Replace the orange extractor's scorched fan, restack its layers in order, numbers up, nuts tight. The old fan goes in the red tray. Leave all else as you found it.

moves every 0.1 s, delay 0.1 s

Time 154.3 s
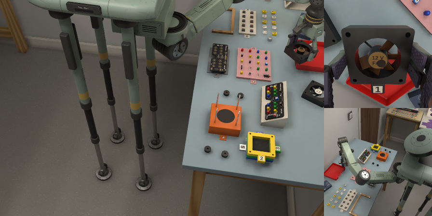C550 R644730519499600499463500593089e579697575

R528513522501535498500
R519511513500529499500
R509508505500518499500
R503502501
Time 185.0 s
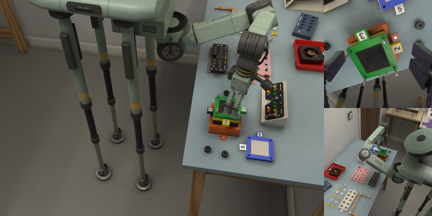C550 R568721435499600500432500427102e593694513

R535534460500552499500e498505478
R532536465499548499500e501514480
R526538470498543499500e501514483
R518535480499532499500e501510491
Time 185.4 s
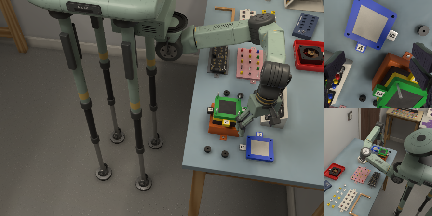C550 R582735419499600501400499491102e593699504

R509525491499520499500
R503513497499510499500
R501505499
hold
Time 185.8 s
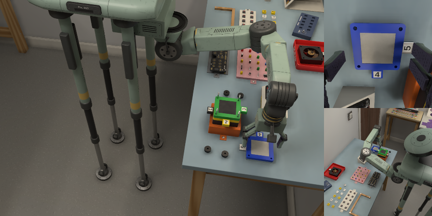C550 R585744415500600501401500517102e594701503

hold
R500508500
R500515500
R500517500
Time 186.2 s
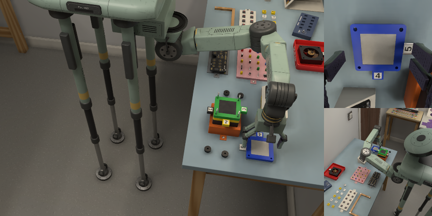C550 R585746415500600500401500516102e594703503

R500513500500500500482
R500507500
hold
hold
